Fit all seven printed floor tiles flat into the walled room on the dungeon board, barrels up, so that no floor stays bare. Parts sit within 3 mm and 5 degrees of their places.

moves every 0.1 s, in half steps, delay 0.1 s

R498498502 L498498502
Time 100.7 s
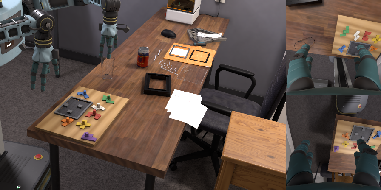C531 R426661534500600500517500599112t519434631i519566631m481566631r481434631e362619494 L476668627500600500483500401112t519566631i519434631m481434631r481566631e433625690

B504503500
B514509500
B524515500
L508506506 B526516499
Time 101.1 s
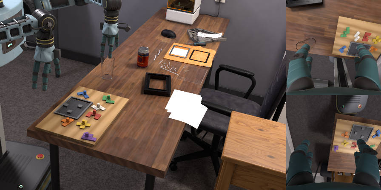C531 R429661535500600500517500599112t519434631i519566631m481566631r481434631e365619495 L479667628501600500483500401112t519566631i519434631m481434631r481566631e436625691

B518511500
hold
hold
hold
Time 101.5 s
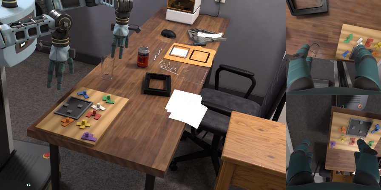C531 R438661539499600500517500599112t519434631i519566631m481566631r481434631e373619498 L488669632499600500483500401112t519566631i519434631m481434631r481566631e444625695

hold
hold
hold
hold
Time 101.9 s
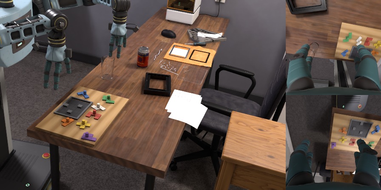C531 R437661538500600500517500599112t519434631i519566631m481566631r481434631e373619498 L487668631500600500483500401112t519566631i519434631m481434631r481566631e444625694

hold
hold
hold
hold
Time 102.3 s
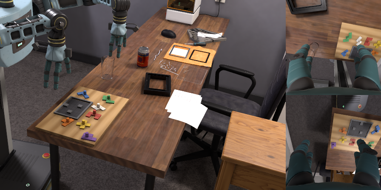C531 R436661539500600500517500599112t519434631i519566631m481566631r481434631e373619498 L486668631500600500483500401112t519566631i519434631m481434631r481566631e444625694

hold
hold
R500500500t500511500i500490500m500490500r500510500 L498498504
R508504500t500512500i500488500m500488500r500512500 L500498506
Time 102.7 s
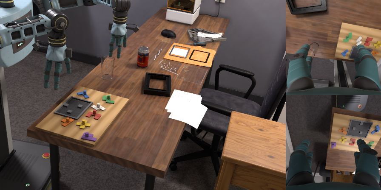C531 R436661539500600500517500599112t519434631i519565631m481565631r481435631e373619498 L487668631500600500483500401112t519566631i519434631m481434631r481566631e444625694

R524518496t500511500i500489500m500489500r500511500 L506500516
R542536494t500510499i500490499m500490499r500510499 L510500524
R562560490t500511500i500489500m500489500r500511500 L516500534
R574580488t500511500i500489500m500489500r500511500 L518498540
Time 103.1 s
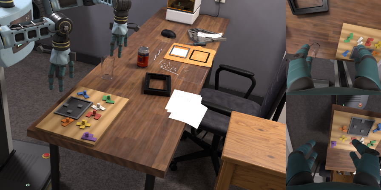C531 R441665538499600500517500599085t519450631i519551631m481551631r481449631e375618499 L488668634500600500483500401112t519566631i519434631m481434631r481566631e444625695

R580598486t500512500i500489500m500489500r500511500e562506520 L520498544
R582610484500498498500t500512500i500489500m500489500r500511500e566512522 L520500546
R584620482t500511500i500489500m500489500r500511500e572530522 L520500546
R582624484t500505500i500490500m500490500r500510500e576544524 L520500544
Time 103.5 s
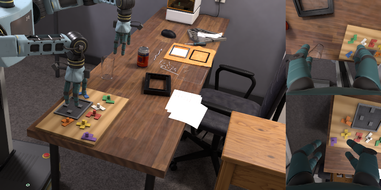C531 R455681535499600501516500599058t519465631i519539631m481539631r481461631e385619501 L491668641500600500483500401112t519566631i519434631m481434631r481566631e443626699

R576620486t500504500i500495500m500495500r500505500 L522498544
R566608488 L522498544
R546578492498500496500t500509498i500490498m500490498r500510498 L520498546
R526548494t500501500i500498500m500498500r500502500 L520500546
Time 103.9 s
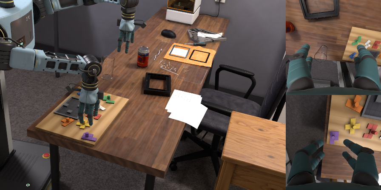C531 R468700533499600501516500599046t519470631i519532631m481532631r481468631e397626506 L496668648500600500483500401112t519566631i519434631m481434631r481566631e442627701

R512522498 L518500544
L518498544
Rt500498500 L518498540
L516500534
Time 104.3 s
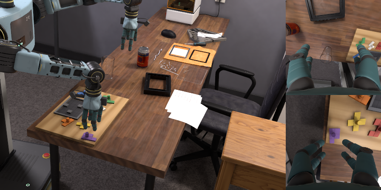C531 R470705532500600500516500599043t519471631i519530631m481530631r481470631e400629507 L499668655500600500483500401112t519566631i519434631m481434631r481566631e441627704

L510500524
L506500516
hold
hold
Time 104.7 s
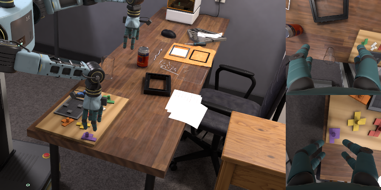C531 R470705532500600500516500599044t519470631i519530631m481530631r481470631e400629507 L501668659500600500483500401112t519566631i519434631m481434631r481566631e441628705

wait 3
L496498500
R496498500
hold
L496498502
R496498502
hold
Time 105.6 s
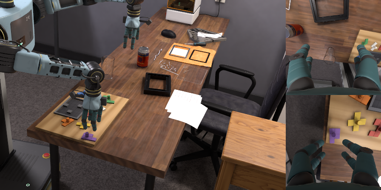C531 R470705532500600500516500599044t519470631i519530631m481530631r481470631e400629507 L501668660500600500483500401112t519566631i519434631m481434631r481566631e441628705

hold
R498498500
R498500500t500505500i500494500m500494500r500506500
R498504500
R496512502t500505500
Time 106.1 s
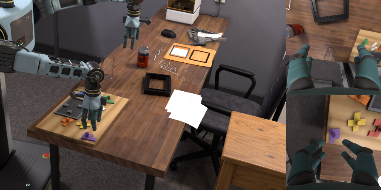C531 R470705532500600500516500599042t519471631i519529631m481529631r481471631e400629507 L501668660500600500483500401112t519566631i519434631m481434631r481566631e441628705

R496520502t500505500i500494500m500494500r500506500
R496528504500498500500t500505500i500494500m500494500r500506500
R498530502t500505500i500494500m500494500r500506500
R498534502t500505500i500494500m500494500r500506500
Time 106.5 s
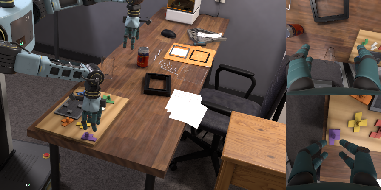C531 R470708532500600500516500599028t519478631i519522631m481522631r481478631e400630507 L501668660500600500483500401112t519566631i519434631m481434631r481566631e441628705

R498536502t500505500i500494500m500494500r500506500
R498536502t500505500i500494500m500494500r500506500
R496534500t500505500i500494500m500494500r500506500e510510506
R498528500t500505500i500494500m500494500r500506500e508506506
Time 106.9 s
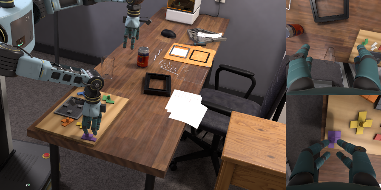C531 R470714533500600500515500599015t519484631i519515631m481515631r481485631e402633507 L501668660500600500483500401112t519566631i519434631m481434631r481566631e441628705

R498522500t500505500i500494500m500494500r500506500
Rt500501500i500499500m500494500r500506500
R498508500t500500499i500499499m500494499r500506499
Rt500504498i500493497m500496498r500504498
